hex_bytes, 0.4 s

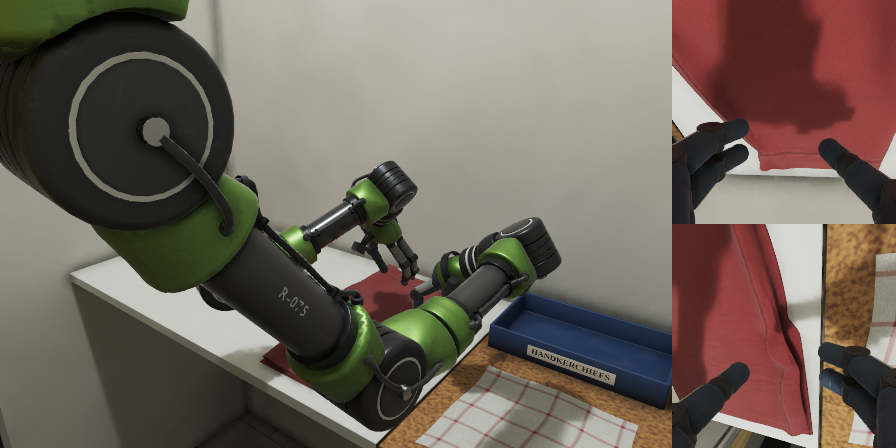R 170 493 804, -25 95 21, 76 33 -57, 55, tips 0 -37 146, 12 35 147, -12 36 147. L 122 490 1038, 30 94 15, -63 7 78, 56, tips 0 37 145, 12 -36 147, -12 -36 147. Base. Camera 588, 0 34 94, 100 1 0

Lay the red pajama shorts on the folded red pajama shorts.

8F37688976F47E38278CB8007F07FF80080E7FF80080E7FF9C79637AF7C58E773A88580081B7FF8008008008007EA7FF800800800
